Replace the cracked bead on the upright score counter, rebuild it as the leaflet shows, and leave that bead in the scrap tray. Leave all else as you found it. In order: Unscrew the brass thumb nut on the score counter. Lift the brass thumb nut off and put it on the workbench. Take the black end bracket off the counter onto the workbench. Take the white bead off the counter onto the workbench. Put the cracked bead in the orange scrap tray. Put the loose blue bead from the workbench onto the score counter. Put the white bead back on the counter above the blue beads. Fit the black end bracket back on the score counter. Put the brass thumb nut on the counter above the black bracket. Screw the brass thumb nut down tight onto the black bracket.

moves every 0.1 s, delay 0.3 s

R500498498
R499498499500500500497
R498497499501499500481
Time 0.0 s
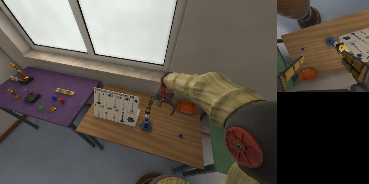C550 R539663346500600500412500548132e547539257

R494495500501498500500
R487491501500496500460
R479487504500493500460
R471484507500490500460
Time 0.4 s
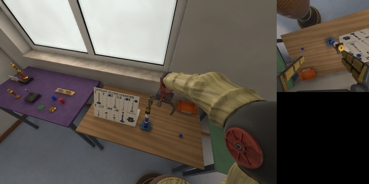C550 R538663346500600500412500548131e547539257

R467484507500488500460
R467487507500487500460
R475497505500490501460
R485508503500495501461
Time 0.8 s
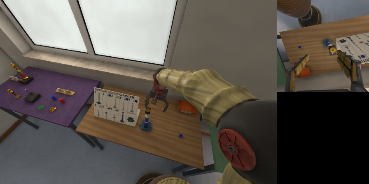C550 R528658349500600500407500537100e544538257

R493514500
R498513499
R500508498
hold
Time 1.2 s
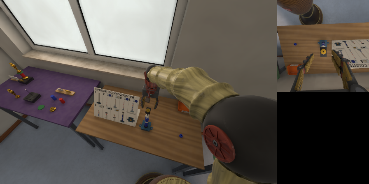C550 R519658351500600499403501526064e541540260

R500500498
hold
hold
hold
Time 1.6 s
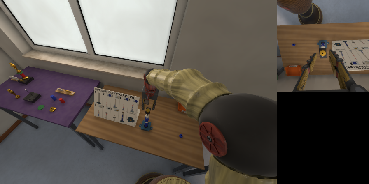C550 R519662351500600500403500526048e540541262

hold
hold
R501497498
R501496497
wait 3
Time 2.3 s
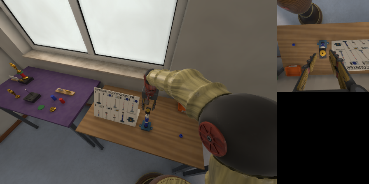C550 R519662351500600500403500526048e540541262

R501499499
R501501498501500500497
R501504498
R500507498
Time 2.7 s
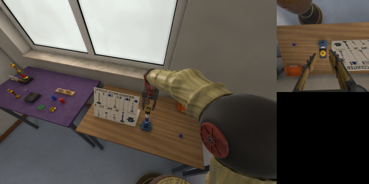C550 R519662351500600500403500526048e540541262

R500510498500500500495
R500512498
R500510498
R501507498500500500477
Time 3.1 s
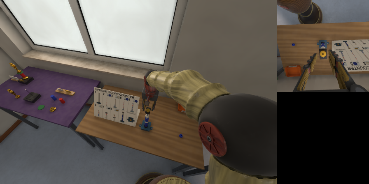C550 R519665351500600500403500526044e540541262

R501503499
R501501499
hold
R500499498
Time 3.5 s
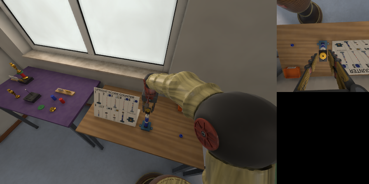C550 R519669350500600500403500526036e539542264

hold
hold
R500499498500479500490
R500499498500459500500
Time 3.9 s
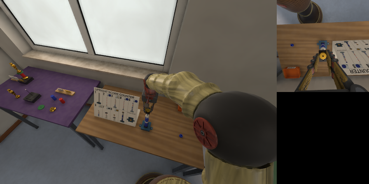C550 R519669351500600500403500526026e539543265

R500499498500449500500
R500499498500449500500
R500499498500449500500
R500499498500449500500
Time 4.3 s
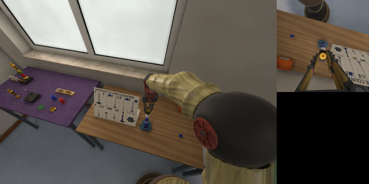C550 R519669351500600500401500488026e539543265

R500499498500449500500
R500499498500449500500
R500499498500449500500
R500499498500449500500
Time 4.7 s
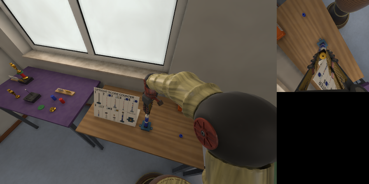C550 R519669351499600500435500424026e539543265

R500499498500449499500
R500499498500448499500
R500499498500448500500
R500499498500449500500
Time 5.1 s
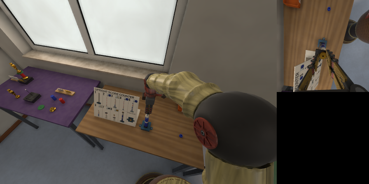C550 R519669351499600500504500400026e539543265

R500499498500449500500
R500499498500449500500
R500499498500452500500
R501499498500457500510
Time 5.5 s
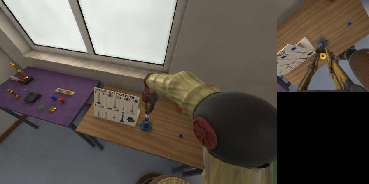C550 R519669351500600500571500429026e539543265

R501499498500469500509
R501499498500482500500
hold
R501498499500498500500
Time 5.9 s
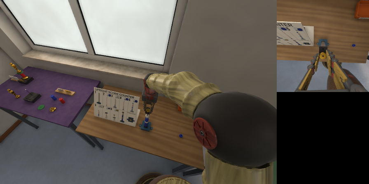C550 R519669351500600500599500488026e539543265

hold
hold
hold
hold
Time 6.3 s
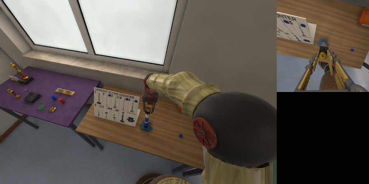C550 R519670351500600499600500499035e539543265

R500498499500523500500
R500498499500546500500
R500498499500556500500
R500498498500557500500
R501498498500557500500
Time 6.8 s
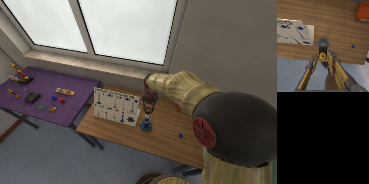C550 R519669351500600499597500477035e539543265

R501499498501557500500
R501499499501556500500
R500498499500556500500
R500498499500557500500
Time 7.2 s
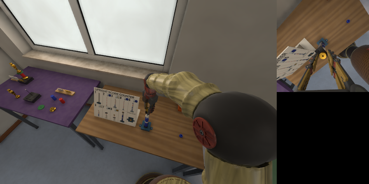C550 R519669351499600499549500413035e539543265

R500498498500557500500
R500498498500556500500
R501498498500556501500
R501499499500557501500
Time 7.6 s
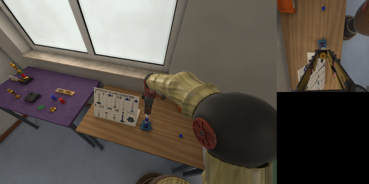C550 R519670351500600500469500405035e539543265

R501499499500557500500
R500499498500556500500
R500499498500556500500
R501498498500557500500
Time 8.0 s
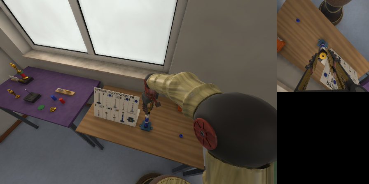C550 R519670351499600500409499458035e539543265

R501498498500557500500
R500498498501557500500
R500498499501556500500
R500498499500556500500
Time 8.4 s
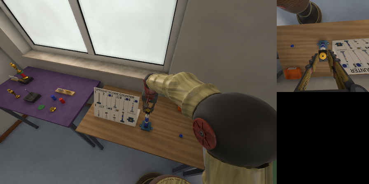C550 R519670351500600500408500539035e539544265

R501499498500556500500
R501499498500557500500
R500499498501557501500
R500498499501557500500
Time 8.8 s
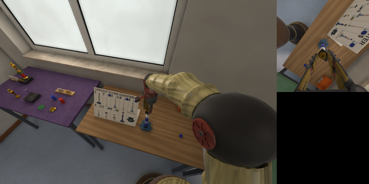C550 R519670351501600500466500594035e539544265

R501498498500556500484
R500498499500556500500
R500499499501553500500
R500498498501534500500
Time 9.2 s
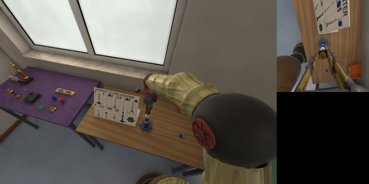C550 R519670351501600500546500589035e539544265

hold
hold
R501497499500500500500
hold
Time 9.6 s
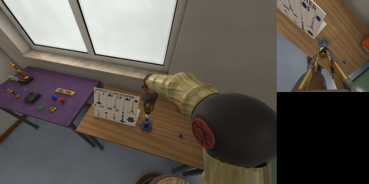C550 R519670351501600500588500547027e539544265

R501497499500500500490
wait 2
R501497499500477500500
R501497499500454500500
R501497499500443500500
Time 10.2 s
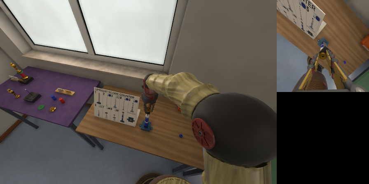C550 R519670351500600499589500546026e539544265

R501497499500443500500
R501497499500443500500
R501497499500442500500
R501497499500442500500
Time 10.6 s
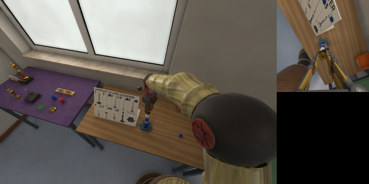C550 R519670351501600500554500584026e539544265

R501497499500442500500
R501497499500443500500
R501497499500443500500
R501497499500443499500
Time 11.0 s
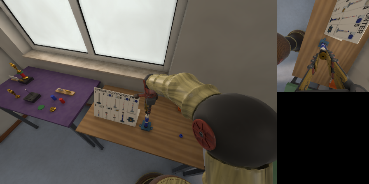C550 R519670351500600500474500597026e539544265

R501497499500442499500
R500497499500442499500
R500497499500443499500
R500497499500443500500
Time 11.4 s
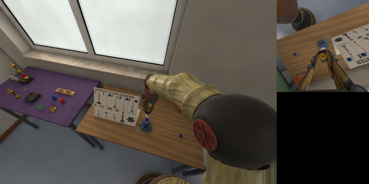C550 R519670351500600500412500547026e539544265

R500497499500443500500
R500497499500443499500
R500497499500443500500
R500497499500443500500
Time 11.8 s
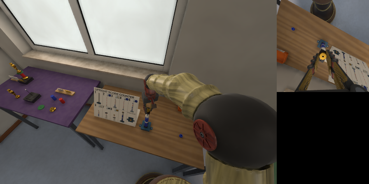C550 R519670351499600500406500466026e539544265

R500497499500443500500
R500497498500444500500
R500497498500444500500
R500497498500443500500
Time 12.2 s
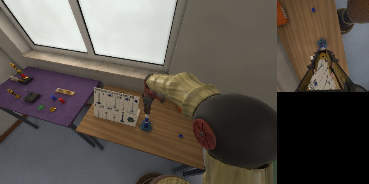C550 R519670351500600500462499407026e539544265

R501497498500443500500
R501497498500443500500
R501497498500444500500
R501497498500448500500
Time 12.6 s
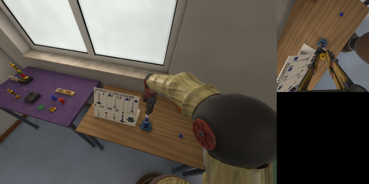C550 R519670351500600499542500409026e539544265

R501497498500455500510
R501497498500469500509
R501497498500483500500
R501497498500493500500
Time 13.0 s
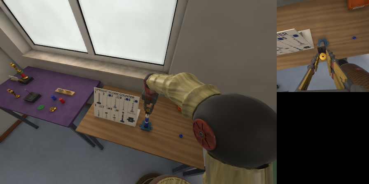C550 R519670351500600499594500467026e539544265

hold
hold
hold
hold
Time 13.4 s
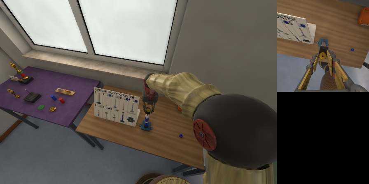C550 R519669351500600499600500498035e539544265

hold
R501499498500523500500
R501499498500545500500
R500498499501556500500
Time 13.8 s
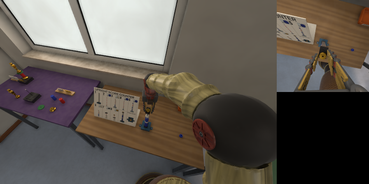C550 R519670351500600499600500498035e539544265

R500498499501557500500
R500498498500557500500
R501498498500556500500
R501498499500556500500
